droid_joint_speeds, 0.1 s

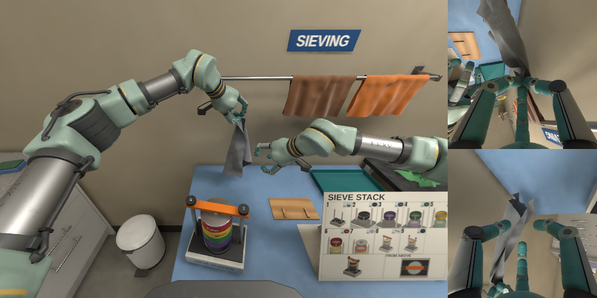R joints 96 49 -95 115 -130 63 114, 581 -151 1079, 56 37 -75, -55 84 0, 45, tips 0 -30 147, 26 15 147, -27 15 147. L joints 101 14 -80 70 -114 74 76, 676 -57 1211, 46 -49 -74, 78 63 7, 3, tips 0 10 144, 8 -4 144, -8 -5 144. Torso joints 417. Base. Head 0 36. Camera 115 -2 1467, 81 0 -59, 0 -100 0

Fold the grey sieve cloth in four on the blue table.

[0.00, 0.00, 0.00, 0.00, 0.00, 0.00, 0.00, 0.69, 0.000, 0.000, 0.000, 0.000, 0.000, 0.000, 0.000, 0.000, 0.000, 0.00, 0.00, 0.00, 0.00, 0.00, 0.00, 0.00, 1.00, 0.000, 0.000, 0.000, 0.000, 0.000, 0.000, 0.000, 0.000, 0.000, 0.000, 0.000, 0.000, 0.00, 0.00, 0.00]
